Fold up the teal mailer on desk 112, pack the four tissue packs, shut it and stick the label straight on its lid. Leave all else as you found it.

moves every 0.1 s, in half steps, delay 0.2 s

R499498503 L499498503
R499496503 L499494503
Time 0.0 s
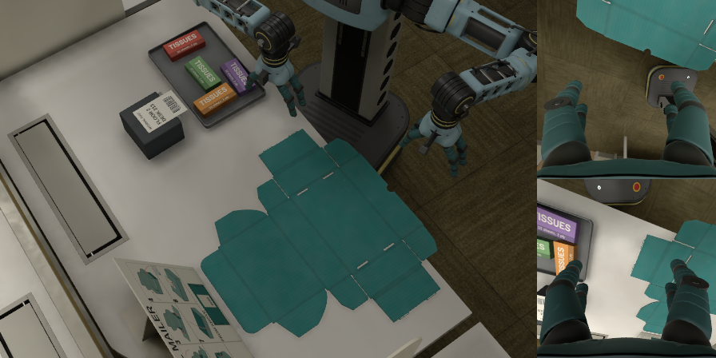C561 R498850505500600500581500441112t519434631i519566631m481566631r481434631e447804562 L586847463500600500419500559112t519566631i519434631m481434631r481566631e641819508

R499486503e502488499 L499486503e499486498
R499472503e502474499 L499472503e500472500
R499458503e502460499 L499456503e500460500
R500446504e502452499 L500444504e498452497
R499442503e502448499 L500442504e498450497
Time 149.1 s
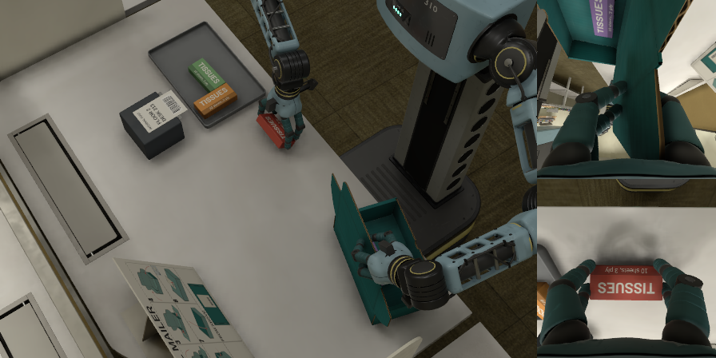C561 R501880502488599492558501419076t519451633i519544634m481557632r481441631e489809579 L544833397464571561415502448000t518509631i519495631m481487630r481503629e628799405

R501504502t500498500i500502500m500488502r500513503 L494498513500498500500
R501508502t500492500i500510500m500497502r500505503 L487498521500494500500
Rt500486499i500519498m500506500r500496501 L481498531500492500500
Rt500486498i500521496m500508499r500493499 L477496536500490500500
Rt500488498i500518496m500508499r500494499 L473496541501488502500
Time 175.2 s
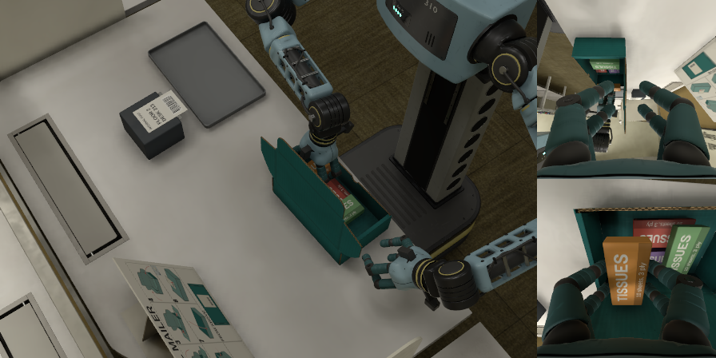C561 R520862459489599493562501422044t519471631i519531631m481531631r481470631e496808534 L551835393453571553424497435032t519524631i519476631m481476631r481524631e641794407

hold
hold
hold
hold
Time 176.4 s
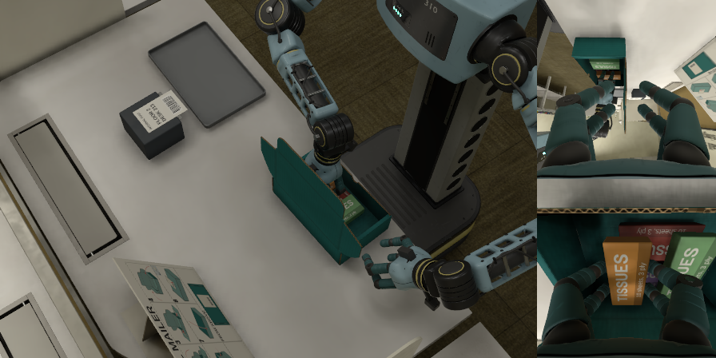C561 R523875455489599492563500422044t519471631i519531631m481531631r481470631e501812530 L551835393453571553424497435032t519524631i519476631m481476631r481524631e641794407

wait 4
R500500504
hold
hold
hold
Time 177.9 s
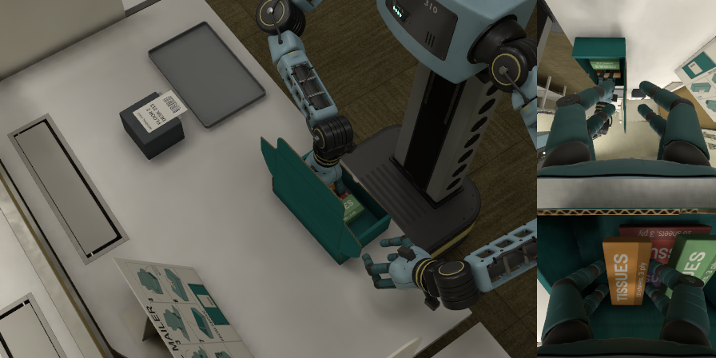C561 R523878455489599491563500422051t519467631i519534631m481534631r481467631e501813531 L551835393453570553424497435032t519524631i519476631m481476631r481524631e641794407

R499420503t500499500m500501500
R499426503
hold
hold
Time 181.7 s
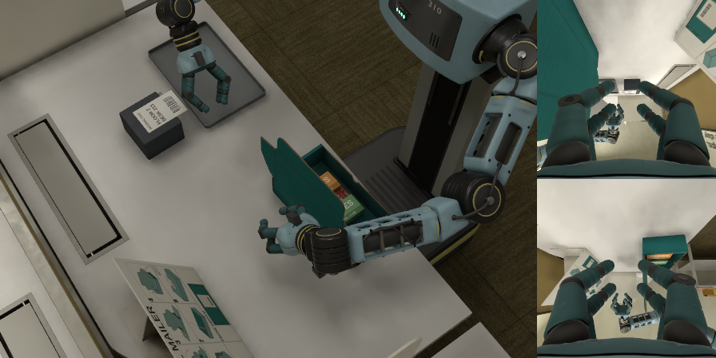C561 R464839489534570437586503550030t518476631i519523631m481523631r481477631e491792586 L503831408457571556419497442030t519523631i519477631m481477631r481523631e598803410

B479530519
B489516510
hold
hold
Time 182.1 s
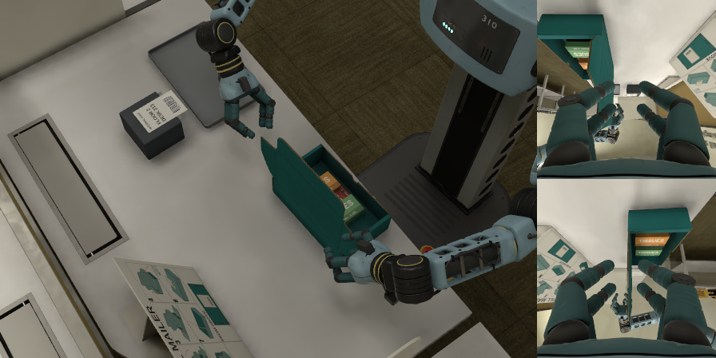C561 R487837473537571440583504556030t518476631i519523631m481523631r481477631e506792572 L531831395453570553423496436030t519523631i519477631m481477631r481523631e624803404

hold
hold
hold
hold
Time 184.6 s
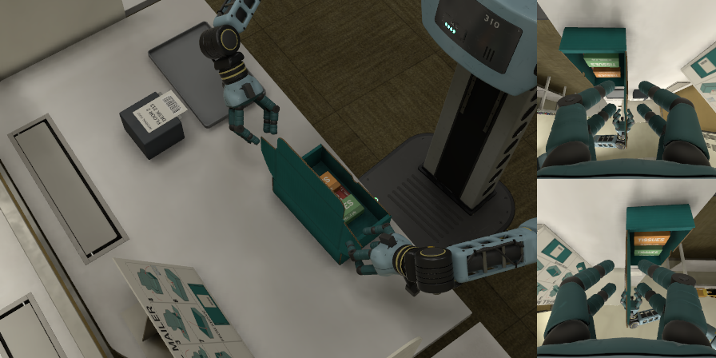C561 R490840470539571441582503557030t518476631i519523631m481523631r481477631e506794569 L543840403453571553423497436030t519523631i519477631m481477631r481523631e638811404

L494512513
hold
hold
hold
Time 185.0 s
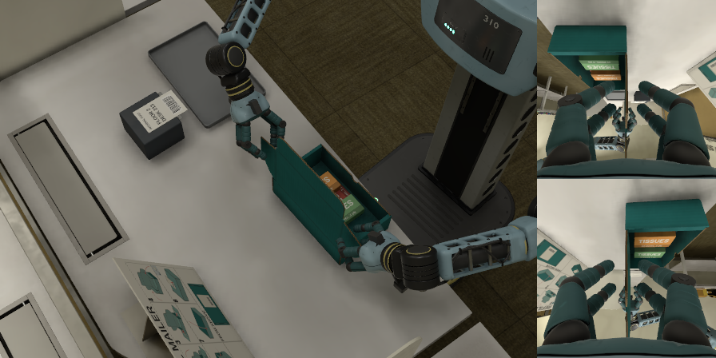C561 R494846465540570441582502558030t518476631i519523631m481523631r481477631e506797565 L539846407454570554422498437030t519523631i519477631m481477631r481523631e636813406

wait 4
R501498502
hold
hold
hold
Rt500506499i500496500m500496500r500504500 Lt500496500i500505500m500505500r500495500
L501500502
R503500501t500506500 Lt500496500i500505500m500506500r500494500
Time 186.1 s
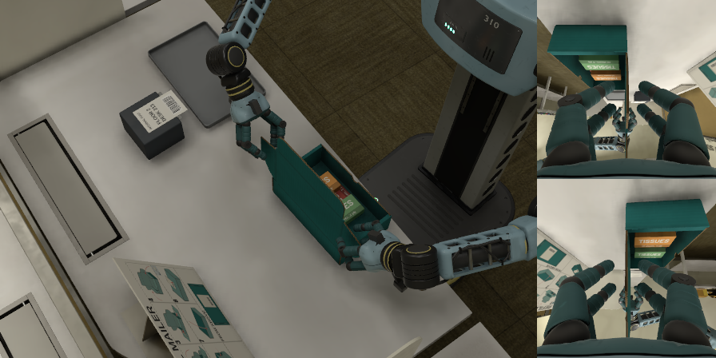C561 R494846465540570441582502557030t518477631i519523631m481523631r481477631e506797565 L539846407454570554422498437030t519523631i519477631m481478631r481523631e636813406

Rt500504500i500496500m500496500r500504500 Lt500496500i500505500m500506500r500494500
Rt500504500i500496500m500496500r500504500 Lt500496500i500505500m500505500r500495500
Rt500505500m500496500r500504500 Lt500496500i500505500m500506500r500494500
R503498501t500504500i500496500m500496500r500504500 Lt500496500i500505500m500506500r500494500
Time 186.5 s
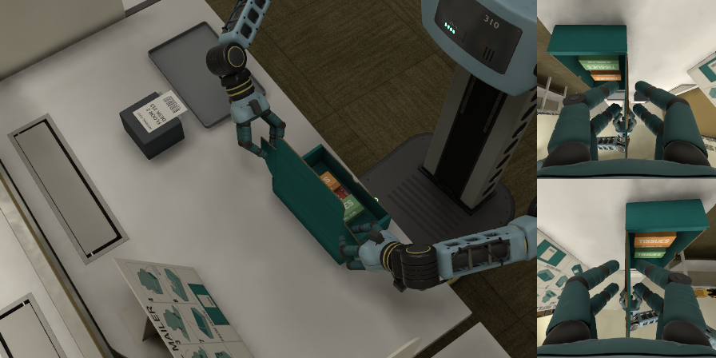C561 R494846465540570441582502557019t518483631i519519631m481519631r481481631e506797565 L539846407454570554422498437020t519518631i519483631m481484631r481517631e636814406

Rt500504500i500496500m500496500r500504500 Lt500496500i500505500m500506500r500494500
Rt500505500m500496500r500504500 Lt500496500i500505500m500506500r500494500
Ri500496500m500496500r500504500 Lt500496500i500505500m500506500r500494500
Rt500505500i500496500m500496500r500504500 Lt500496500i500505500m500501499r500499499
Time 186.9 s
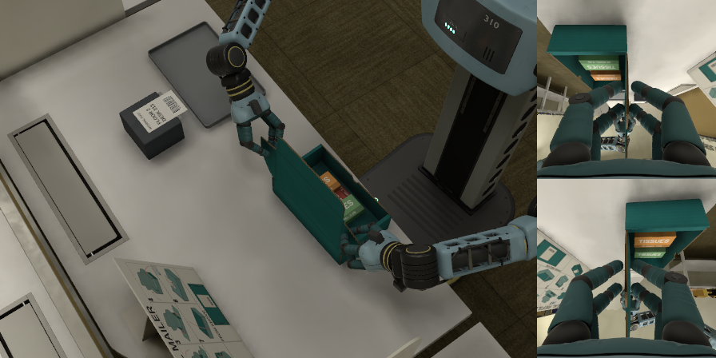C561 R494846465540570441582502557008t518489631i519514631m481514631r481486631e506797565 L539846407454570554422498437007t519513631i519489631m481491631r481510631e636814406

Rt501500500m500496500r500504500 Lt500496500i500505500m500500499r500500499
Rt500499500i500496501m500496501r500504501 Lt500496500i500500499
Ri500501501m500496501r500504501 Lt500497499i500507497m500509497r500490497
Rm500501500r500504500 Lt500493496i500514493m500517493r500483493
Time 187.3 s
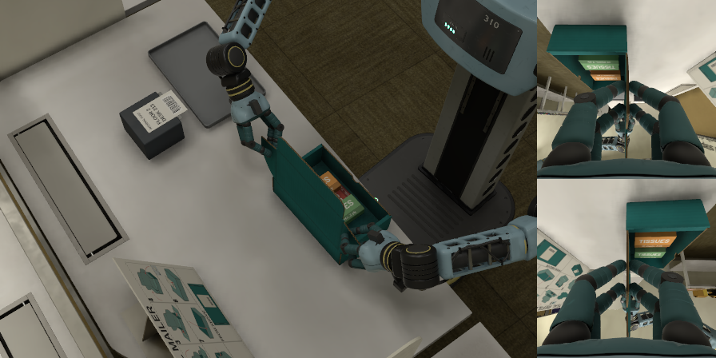C561 R494846465540570441582502558002t518493631i519510631m481510631r481490631e506797565 L539846407454570554422498437000t518509631i519493632m481492631r481509632e636813406

Rt500504499i500495498m500495498r500505498 Lt500489494i500521489m500522489r500478489
Rt500509496i500487494m500488494r500511494 Li500519489m500520489
Rt500512494i500481490m500481490r500517490 Li500518490
Rt500512494m500481490r500518490 Lr500480489
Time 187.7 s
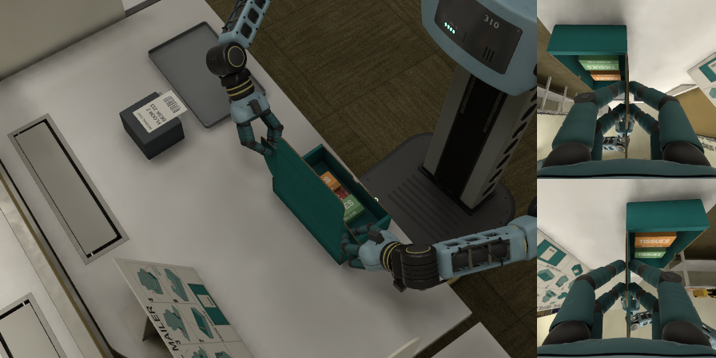C561 R494846465540570441582502557000t518493631i519509631m481509631r481493631e506797565 L539846407454570554422498437000t519508630i519494631m481494631r481507631e636814406

R503500501
Rt500511495i500483491 L501500502
R503500498
L499502503
R503502498
R506502499500508500500 L503502505499492498500
R508502502500522500500 L507502508499478498500
R515502505500536500500 L510502510500464500500
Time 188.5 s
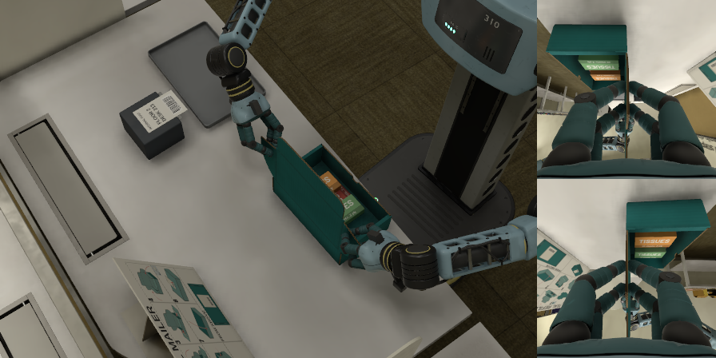C561 R494846464539570441582502557000t518494630i519508630m481507631r481494631e506797565 L539846407454570554423498437000t519508630i519494631m481494631r481507631e635814406

R517502506500542500500 L512502514501458502500
R517502506500544500500 L511502515501456502500
R516502504499544498500 L511502515502454499500e554504502
R517502502499544498500 L508500514502454499500e548500500
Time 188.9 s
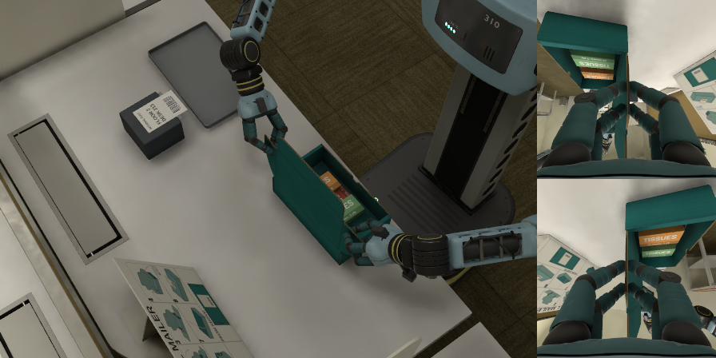C561 R495846465526571434592502539000t518494630i519507630m481507631r481494630e507795571 L540846409444570544437498422000t518508630i519494631m481494631r481507631e643816406

R517502502499544498500 L507500517503454501500
R519502501499544498500 L507500517501454502500
R519502501499544498500e502490512 L507502517501454502500
R521502500499544498500 L505500518501454502500
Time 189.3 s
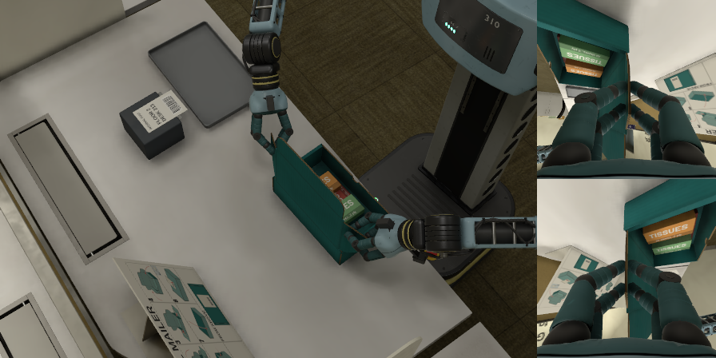C561 R497846466508570429599502514000t518494630i519507630m481507631r481494630e509793577 L541846411434570527460498408000t518508630i519495630m481494631r481507631e652816407

R520502498499544498500 L503500517503454501500
R519502496499544498500 L501500518503454501500
R518502495500544500500 L500500516503454501500
R518502495500544500500 L500500516501454502500
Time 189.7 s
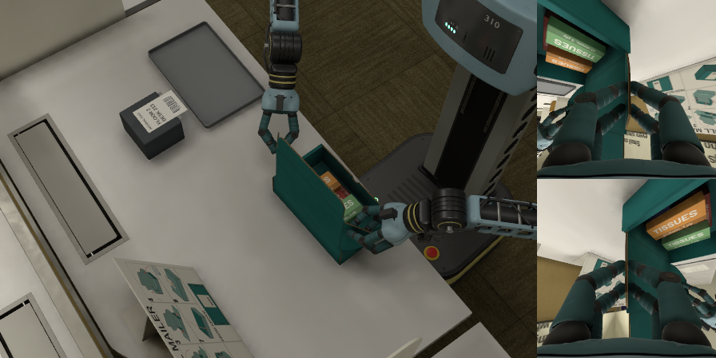C561 R499846466490570429599502488000t518494630i519507630m481507631r481494630e510792580 L542847413429570508487498401000t518509630i519495630m481494631r481507631e657818408

R517502493499544498500 L497500515500454500500
R517502493497544499500 L497500515500454500500
R516502491497544499500 L496500516501454502500
R516502491498546501500 L496500516501454502500
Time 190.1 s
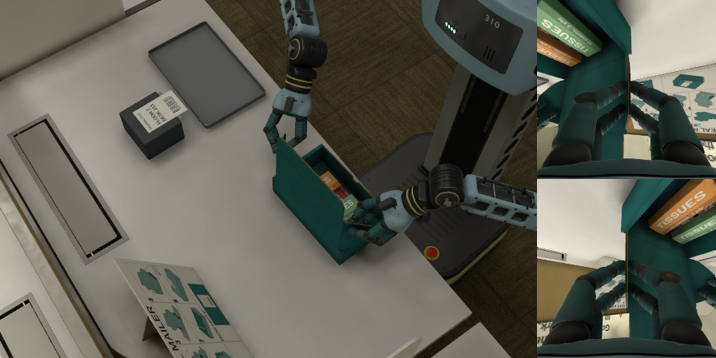C561 R502846465472570434593501462000t518494630i519507630m481507631r481494631e510796577 L542847415429570489514498401000t518509630i519495630m481494631r481507631e656822412

R515502489500546500500 L495500515503454501500
R514502488499546498500 L495500515503454501500
R514502488499544498500 L494500513501452502500
R514502488499544498500 L494500513500452500500
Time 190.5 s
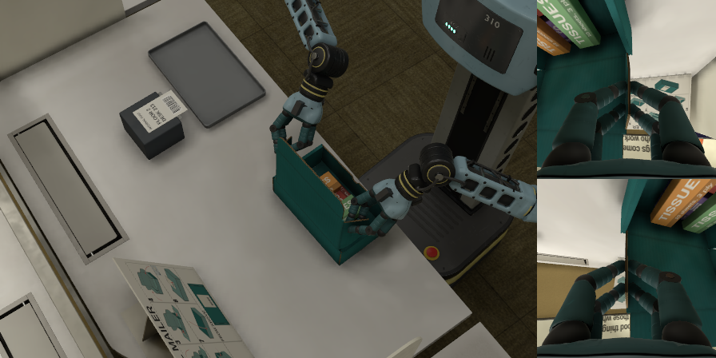C561 R503846464456570444579501439000t518494630i519507630m481507631r481494631e510802571 L541847417434570471540499408000t518509630i519495630m481494631r481507631e650829418

R512502489498544501500 L492500514500452500500
R515504494494538506500 L499504514495462507500
R522510506485524518500 L513510518486476520500
R528518516476510527500 L525516523479490528500
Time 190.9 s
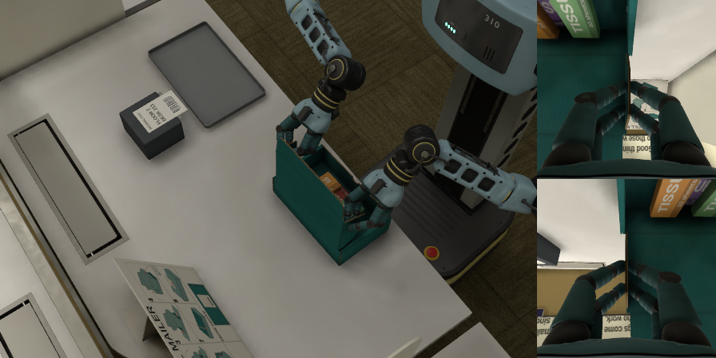C561 R505846463443569456561500421000t518494630i519507630m481507631r481494630e511809560 L540847419445569454564500423000t518509630i519495630m481494631r481507631e641834425

R531522522475502533500e517522522 L530518524475498533500t500488494i500516491m500519490r500481490
R529524523472500532500 L529520523475500533500
R527526519474500531500 L525522520475500533500
R525528520474500531500 L525524520475500533500
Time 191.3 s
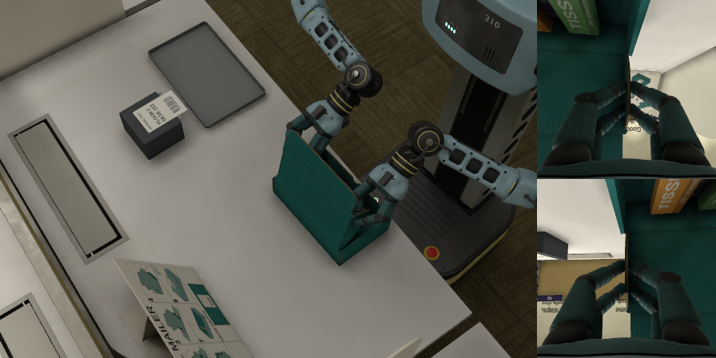C561 R508848465432556454555499417000t518494630i519507630m481508631r481494630e514814559 L543848422440556443569501428000t518509630i519495630m481493631r481507631e646836429

R524530518474500531500 L523526519475500533500
R522532518475498533500i500484492m500481490r500516491 L523528519474504531500
R520534519478494533500 L522530515472508528500
R515534519481490536500 L521530513471512526500
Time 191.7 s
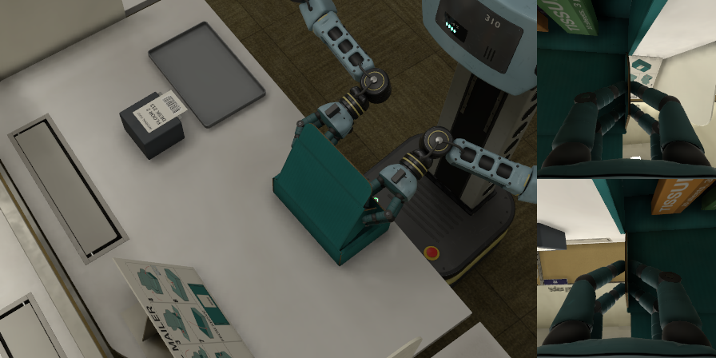C561 R513852468422532446556496417000t518494630i519507630m481508631r481494630e517819562 L547853425430531436569504427000t518508630i519495630m481493631r481507631e656837432

R513532518483486535500 L520530511469514522500
R511526515488488528500 L517524509473512518500
R507516508494492517500
R505508504
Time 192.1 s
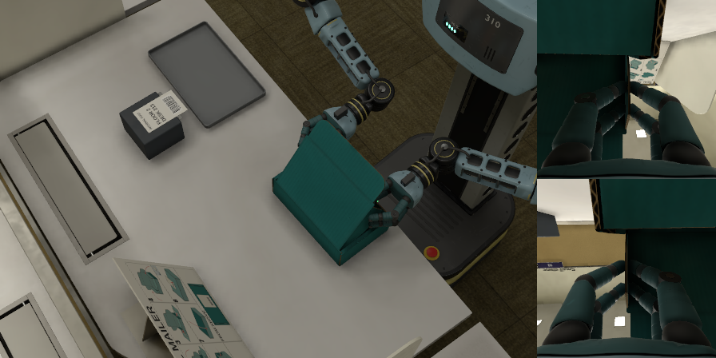C561 R515857471421509439561500421000t518494630i519507630m481508631r481494630e521822564 L551858427423509437563500422000t518508630i519495630m481494631r481507631e661837432

hold
hold
hold
hold
hold
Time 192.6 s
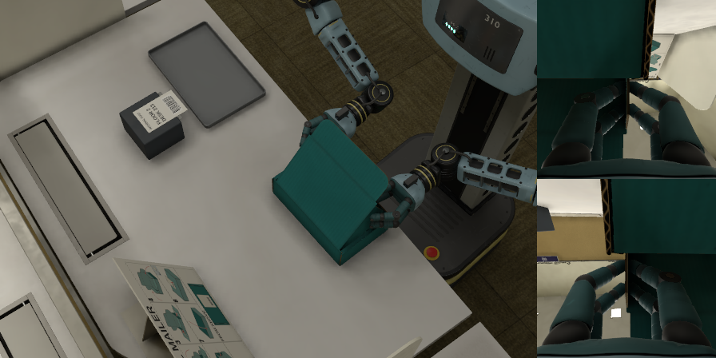C561 R516858472422504437563502422000t518494630i519507630m481507631r481494630e522823564 L551859428421504438562499421000t518508630i519494630m481494631r481507631e662836432

hold
L500498500
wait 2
Le491494484
L501498502e477482460
Le462472441
Le451466434
L500500500500502500500e445462437
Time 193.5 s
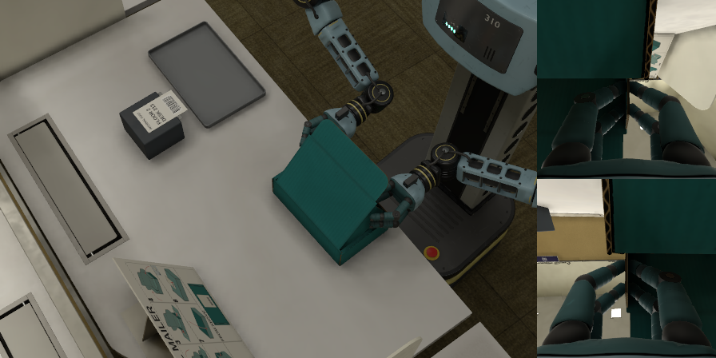C561 R516858472422504437563502422000t518494630i519507630m481507631r481494630e521823564 L551858428421503438562498421000t518508630i519494630m481494631r481507631e661835429

Le441458441
Lt500491495i500513493m500516492r500484492e439458450
Lt500496499i500505498m500506498r500494498e454468464
L499498498t500501500i500499500m500499500r500501500
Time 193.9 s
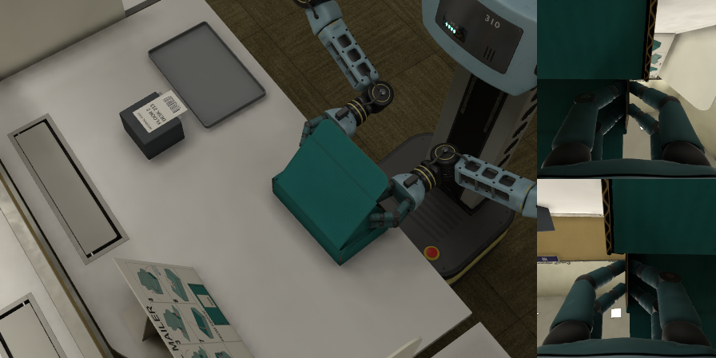C561 R516858472422504437563502422000t518494630i519507630m481507631r481493631e522823564 L551858428421503439561499421000t518508630i519495630m481494631r481507631e652829419

L502498499t500503500i500497500m500497500r500503500
L503498501t500505500i500495500m500495500r500505500
L507498505500498500500t500516500i500482500m500482499r500517499
L516498512t500527501i500472500m500472499r500527499
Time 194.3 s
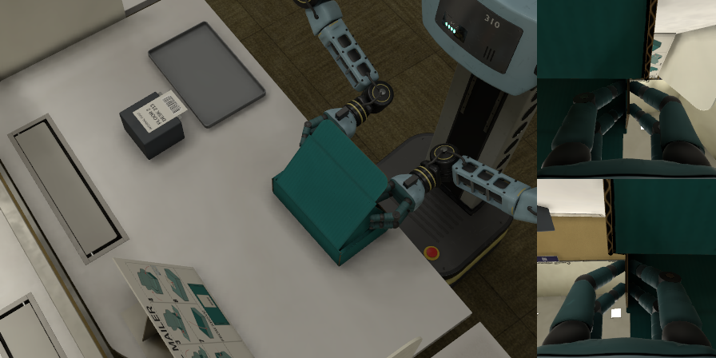C561 R516858472422504437563502422000t518494630i519507630m481507631r481494630e522823564 L551858427421503439561498421002t518510630i519492631m481492632r481509632e646825414

L535500529505498497500t500534500i500465500m500465499r500534499
L554502545511498491500t500533501i500462500m500462500r500537500
L553496557519498473500t500523500
L540486562524500454500m500484499r500516499e508498498
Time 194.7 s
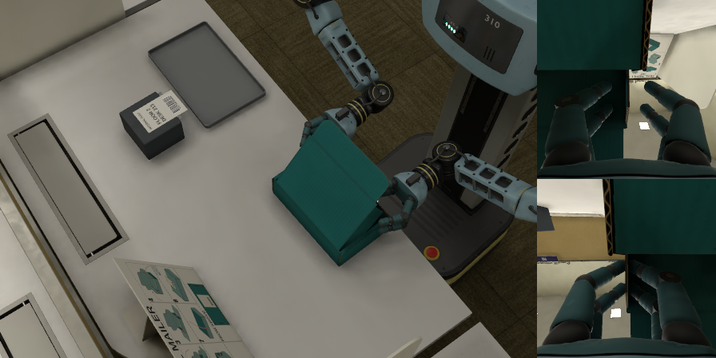C561 R516858472422504437563502422000t518494630i519507630m481507631r481494630e522823564 L554858429421504438562499421053t518537631i519468632m481467631r481533632e647825415

L521468564527504434500t500505499e485496495
L508454571526510425500e456498500
L496432578525518419500e424504509
L488414580524524417500e391506523
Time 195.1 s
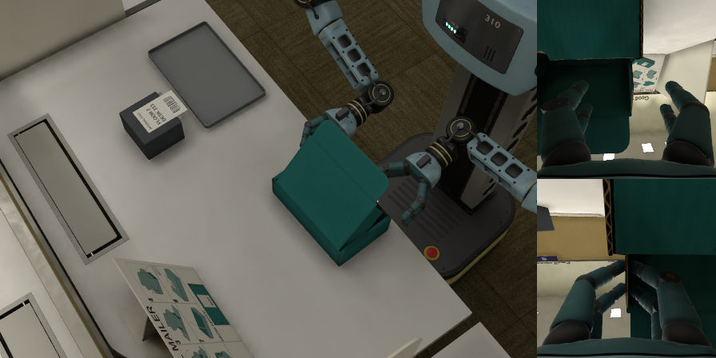C561 R516858472422504437563502422000t518494630i519507630m481507631r481494630e522823564 L561857439426531440561495421102t518559631i519441632m481441631r481559631e650826415

Rt501512494i500485493m500481489r500516492 L484414569519528429500
L478422554517526444500e386478514
L479432540514524455500e380424479
L477436532512520461500e383394465
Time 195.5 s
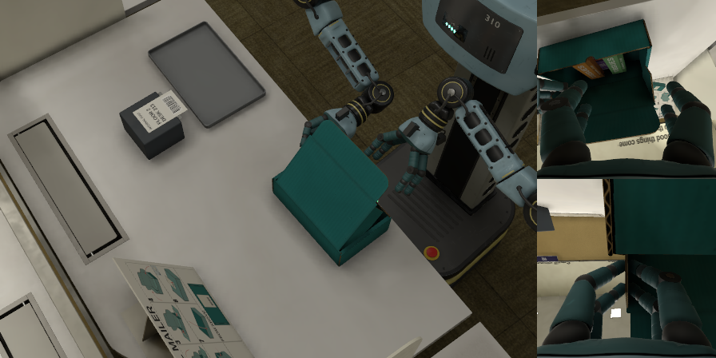C561 R516858472422504437563502422000t518494630i519507630m481507631r481494630e522823564 L561845452444570455545480413104t518560631i519441631m481440631r481560631e635826417

L464430525514524455500e392374467
L439414519521532444500e398360482
L413412508528542436500e407354495
L393426494534546435500e423362507
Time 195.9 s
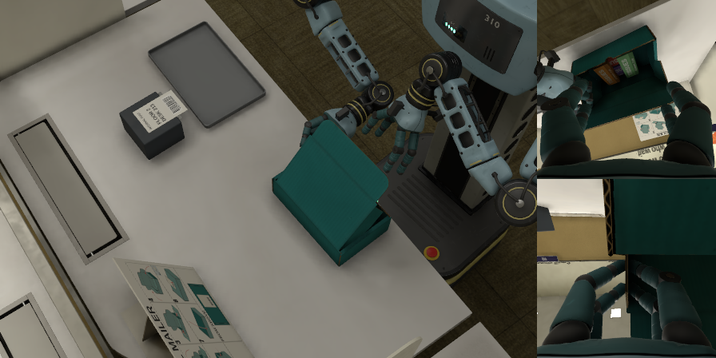C561 R516858472422504437563502422000t519494630i519507630m481507631r481494630e522823564 L557836458457584466530478407104t518560631i519441631m481440631r481560631e615812414

L389468483538544441500e437388522
L392520476540536449500e445436541
L426554483533526465500e458478540
L472560500520514482500e483514523
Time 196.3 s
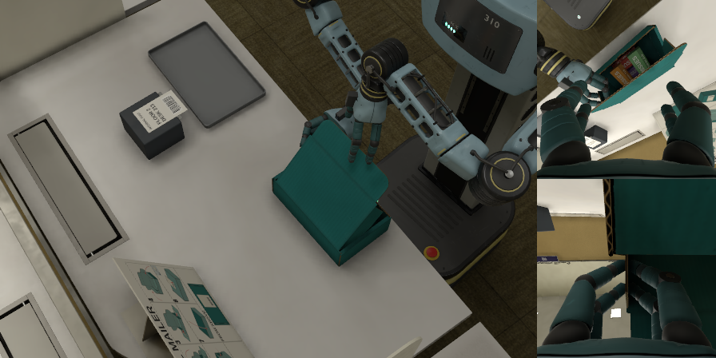C561 R516858472422504437563502422000t519494630i519507630m481508631r481494630e522823564 L540824459491599490496490401104t518560631i519440631m481440631r481560631e600788415

L509550511508506498500e504524500
L524538514499502505500
L524532509491500512500
L519528505484500521500
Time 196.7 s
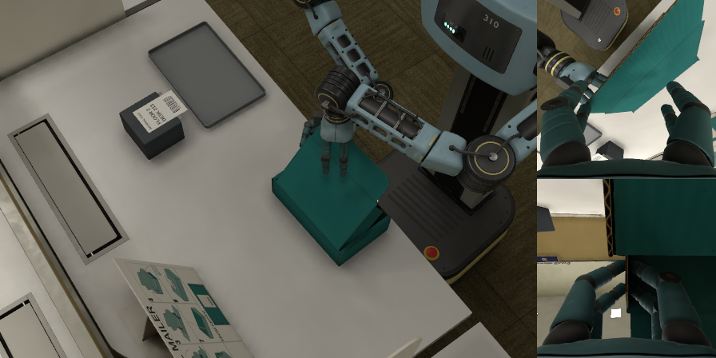C561 R516859472422504437563502422000t519494630i519508630m481507631r481494630e522823564 L532833458507600505484506402104t518560631i519440631m481439631r481560631e596787419

L515528503476500527500m500503501
L513526502472500532500
L508516498476500527500m500506502
L502498492487500514500m500508503
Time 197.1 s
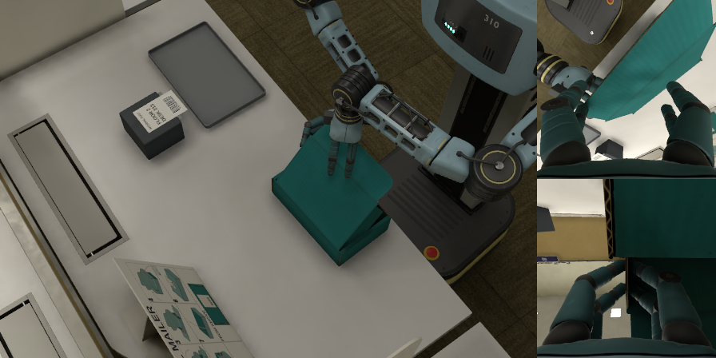C561 R516859472423504437563502423000t519494630i519508631m481507630r481494630e522823564 L535838459496600498484497401104t518560631i519440631m481436629r481560631e599790416

L495486482501500495500m500509503
L488482475513500479500m500511504
L486486476517500477500m500511504
L491492484512498484500m500511503
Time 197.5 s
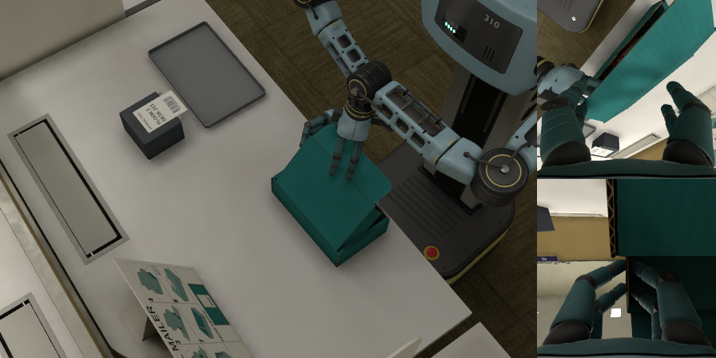C561 R516859472422504437563502423000t519494630i519508631m481508630r481494630e522823564 L536838458486599490484488402104t518560631i519440631m481435629r481560631e601790414

hold
L502498499
hold
Lm500501500
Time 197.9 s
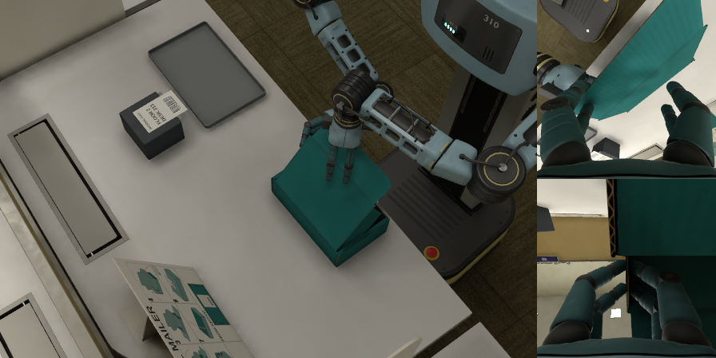C561 R516859472422504437563502422000t519494630i519508631m481508630r481494630e522823564 L534836455497600498484498401104t518560631i519440631m481443632r481560631e600789415

Lm500499500
R502498499t500506497i500492496m500490495r500508496
R501498497t501500500i500501500m500501500r500501500 Lm500498500
Rt500498500i500502500m500502500r500498500 Lm500497499
Rt500496500i500504500m500504500r500496500 Lm500496499
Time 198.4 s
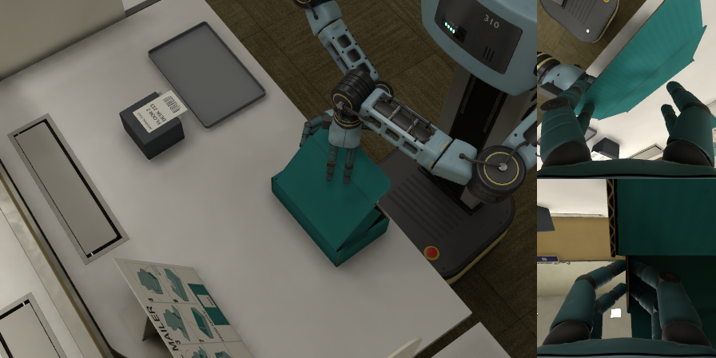C561 R516858472422504437563502422000t519494630i519508631m481508630r481494630e522823564 L534836455497600498484498401104t518560631i519440631m481444632r481560631e600789415

R505498501t500489500i500510500m500510500r500488500
R511498507t500477500i500522500m500522500r500476500e498498497 Lm500495499
R528500521499500498500i500519500m500518500r500480500 Lm500495499
R547502538498502497500t499488500 Lm500496498
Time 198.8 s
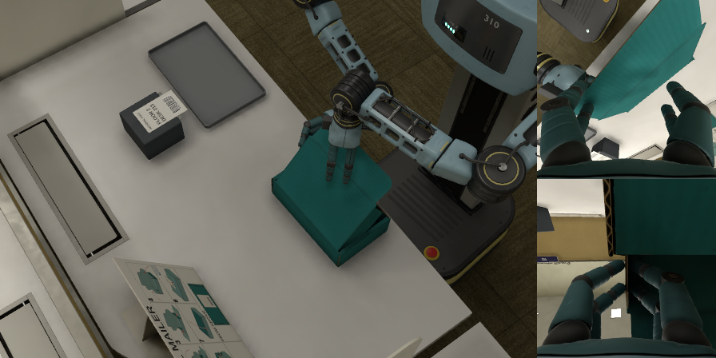C561 R516858471422504437563502422008t519488630i519513631m481513631r481489631e522823564 L534836455497600498484498401104t518560631i519440631m481443632r481560631e600789415

R559502547501502495500i500505500m500505500 Lm500496498
R556500546503502494500r500498500
R534500547511502487500
R501500555522502474500
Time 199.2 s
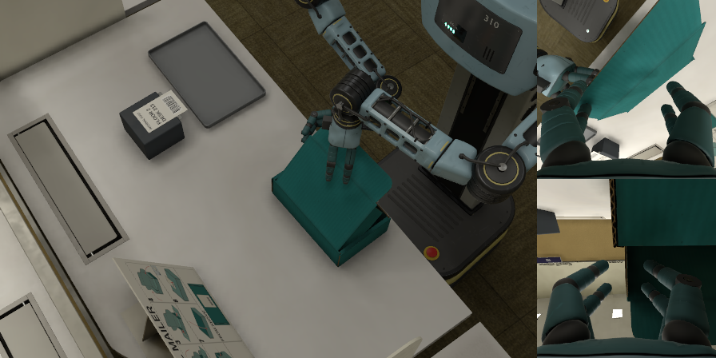C561 R521859476422505437563500422045t519469631i519530631m481530631r481470631e523824566 L534836455497600498484498401104t518560631i519440631m481440631r481560631e600789415

R466502558535500457500e464426566 Lm500499500
R440502553547500441500e452396573
R431502540554498430500e453382563
R437504522558494421500e460384546
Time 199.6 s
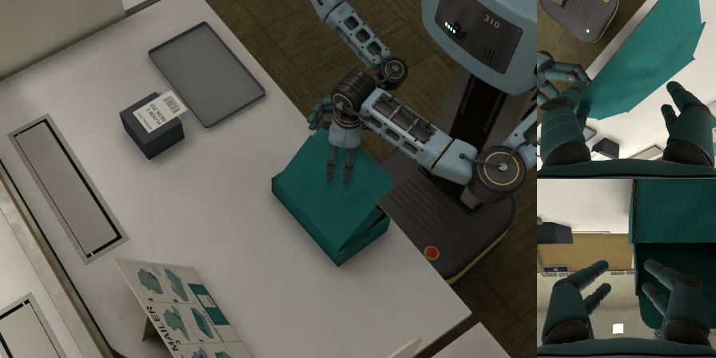C561 R524860486424524440562501422046t518469631i519531631m481531631r481469631e521819574 L534836455497600498484498401104t518560631i519440631m481438630r481560631e600789415

R450506505556488413500 Lm500500501
R464510486546482403500
R477510472533480396500
R489510460516482394500
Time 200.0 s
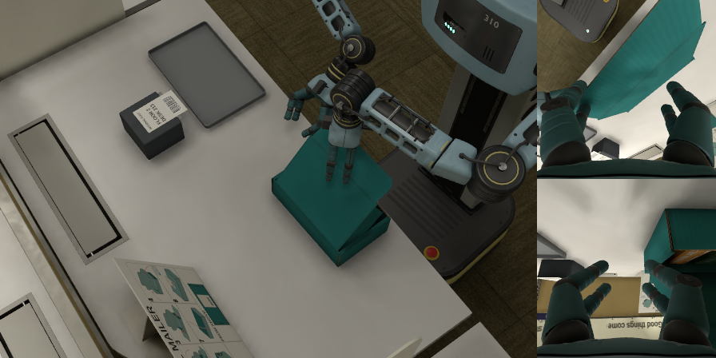C561 R513862491448572455565499424046t518469631i519531631m481531631r481469631e514799583 L534836455497600498484498401104t518560631i519440631m481439631r481560631e600789415

R499510457504484401500 Lm500501500
R507516459495490418500
R511518466490494439500
R511514480494498465500
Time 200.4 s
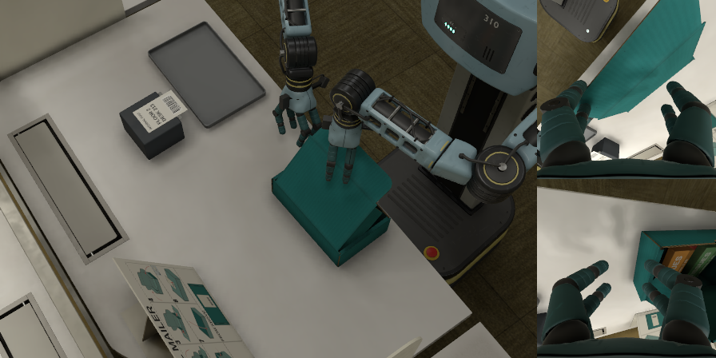C561 R511866487505593465564470429046t518469631i519531631m481531631r481469631e510793580 L534836455497600498484498401104t518560631i519440631m481439631r481560631e600789415

hold
hold
hold
hold
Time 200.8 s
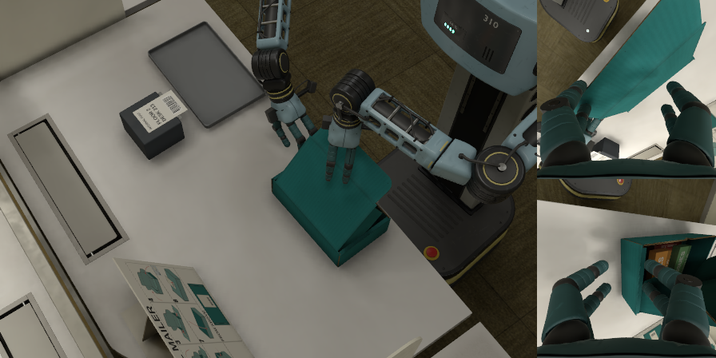C561 R512868482531587461555451432046t518469631i519531631m481531631r481469631e509796575 L534836455497600498484498401104t518560631i519440631m481440631r481560631e600789415

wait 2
Lm500501499
R504500500
hold
Lm500501500
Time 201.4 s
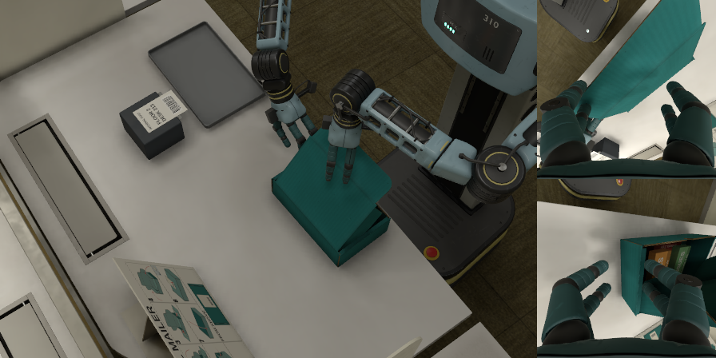C561 R513868482531587462554450432046t518469631i519531631m481531631r481469631e509796575 L534836455497600498484498401104t518560631i519440631m481440631r481560631e600789415

hold
Lm500501501
hold
R502508499
R503520498500502500500 L504500500498502501500
R504528500 L511508503485502518500
R506532499500504500500 L522520510466504540500
